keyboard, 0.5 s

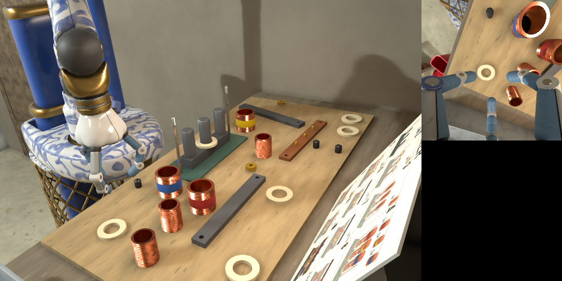R -225 374 593, 0 100 1, 82 0 -57, 59, tips 0 -38 140, 32 19 139, -32 19 139. Base. Camera 498, -4 46 89, 100 9 0

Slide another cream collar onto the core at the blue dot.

> a17 f63 s24 x1
